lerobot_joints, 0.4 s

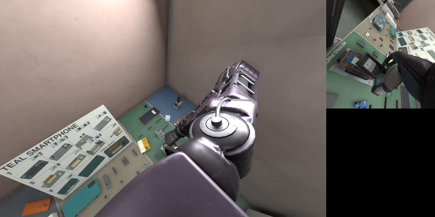R joints 59 77 -133 126 -18 -15 41, 203 -210 66, 12 -6 -99, 25 97 -3, 24, tips 14 14 90, 13 64 92, 5 38 54, -9 35 48, -18 35 44. Torso joints 802. Base. Camera 100 -52 708, 40 -38 -84, -69 -72 0
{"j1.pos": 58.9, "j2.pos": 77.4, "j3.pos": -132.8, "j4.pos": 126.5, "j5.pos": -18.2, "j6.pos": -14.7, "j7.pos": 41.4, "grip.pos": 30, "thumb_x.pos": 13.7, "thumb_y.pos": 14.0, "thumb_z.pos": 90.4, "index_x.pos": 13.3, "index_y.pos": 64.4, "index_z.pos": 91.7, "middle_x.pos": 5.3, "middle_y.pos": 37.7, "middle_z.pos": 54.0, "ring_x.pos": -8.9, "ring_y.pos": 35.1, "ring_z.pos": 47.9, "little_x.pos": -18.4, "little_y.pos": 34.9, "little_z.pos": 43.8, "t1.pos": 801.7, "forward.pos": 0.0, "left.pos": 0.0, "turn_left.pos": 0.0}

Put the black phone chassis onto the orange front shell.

{"j1.pos": 63.4, "j2.pos": 65.6, "j3.pos": -142.1, "j4.pos": 118.5, "j5.pos": -7.8, "j6.pos": -5.6, "j7.pos": 30.8, "grip.pos": 12, "thumb_x.pos": 13.2, "thumb_y.pos": 17.9, "thumb_z.pos": 89.5, "index_x.pos": 14.3, "index_y.pos": 59.4, "index_z.pos": 89.7, "middle_x.pos": 5.3, "middle_y.pos": 37.2, "middle_z.pos": 54.4, "ring_x.pos": -9.0, "ring_y.pos": 35.2, "ring_z.pos": 47.6, "little_x.pos": -18.1, "little_y.pos": 34.9, "little_z.pos": 43.9, "t1.pos": 802.2, "forward.pos": 0.1, "left.pos": -0.1, "turn_left.pos": 0.0}
